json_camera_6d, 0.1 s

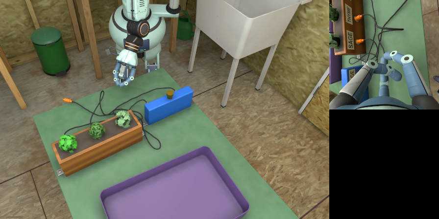R -196 -113 1161, -34 93 16, 6 -14 99, 13, tips 0 29 101, 6 4 144, -6 4 143. Base. Camera 1723, 4 -64 -77
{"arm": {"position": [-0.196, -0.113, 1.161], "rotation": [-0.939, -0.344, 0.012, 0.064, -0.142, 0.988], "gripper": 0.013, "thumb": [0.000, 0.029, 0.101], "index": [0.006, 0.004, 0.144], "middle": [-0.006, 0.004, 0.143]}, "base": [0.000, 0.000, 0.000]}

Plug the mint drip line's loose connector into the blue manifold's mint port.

{"arm": {"position": [-0.196, -0.113, 1.161], "rotation": [-0.939, -0.345, 0.012, 0.065, -0.142, 0.988], "gripper": 0.031, "thumb": [0.000, 0.029, 0.102], "index": [0.018, 0.010, 0.147], "middle": [-0.018, 0.011, 0.146]}, "base": [0.000, 0.000, 0.000]}
